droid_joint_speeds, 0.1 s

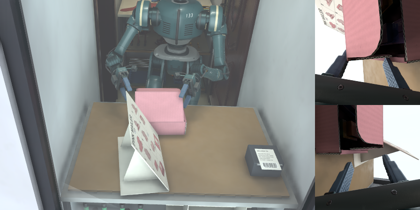R joints 35 25 -14 90 54 -51 -114, 660 -196 944, 80 50 -34, 25 24 94, 60. L joints 36 10 -29 94 9 -52 -81, 657 67 931, 89 -29 -35, -28 25 -93, 67. Torso joints 332. Base. Camera 1918 48 1769, -82 -7 -57, -11 99 4

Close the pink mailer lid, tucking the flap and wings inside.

[-0.65, -0.20, 0.30, 0.69, -0.93, 0.41, 0.68, 0.46, 0.05, -0.02, -0.01, -0.05, 0.01, 0.00, 0.00, 0.32, -0.001, 0.000, 0.000, 0.00]
